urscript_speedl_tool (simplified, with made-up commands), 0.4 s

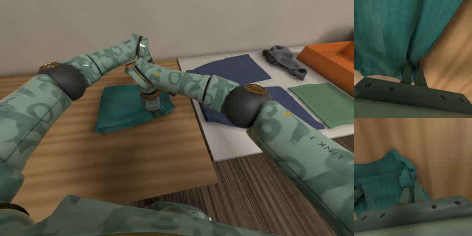R -91 428 340, 3 100 9, 19 8 -98, 8. L -119 427 504, 14 99 0, -18 3 98, 9. Base. Head 9 54. Camera 448, 0 81 58, 100 0 0

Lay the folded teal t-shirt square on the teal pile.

right: speedl(in_tool([-0.005, -0.002, -0.072, 0.08, 0.11, -0.03]), a=5)
right: rq_move(243)
left: speedl(in_tool([-0.004, -0.006, -0.079, 0.04, 0.01, -0.03]), a=5)
left: rq_move(242)
set_base([0.000, 0.000, 0.000])
set_head([0.00, 0.00])
